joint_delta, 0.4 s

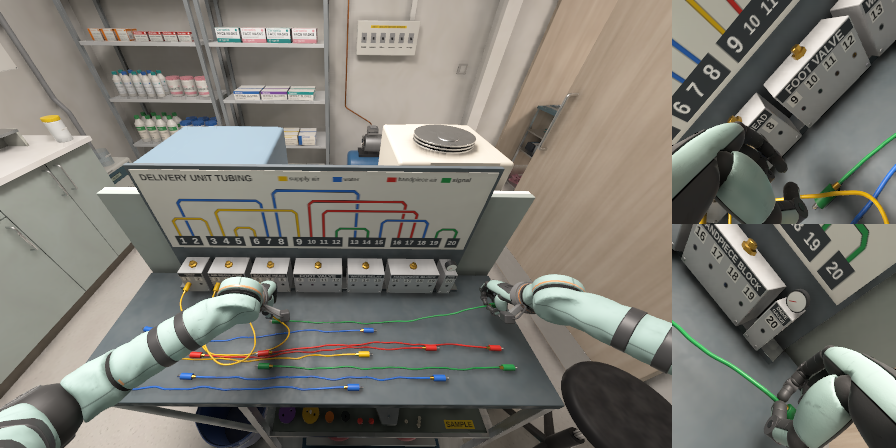R joints 22 75 -42 103 60 -46 51, 451 -382 70, 0 -1 -100, 100 9 0, 0, tips 15 31 90, 16 45 92, 6 38 52. L joints 29 40 -44 114 47 -96 87, 447 170 69, -1 -1 -100, -100 0 1, 6, tips 15 -26 90, 15 -53 92, 5 -37 62. Torso joints 359. Base. Head 0 38. Camera 94 13 641, 77 -1 -64, 0 -100 1

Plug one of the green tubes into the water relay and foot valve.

R504496501512492480519500t501505498i501496498m500500501 L494511504501500518491501t500500500i500500500m500500500 B498438499 E500499
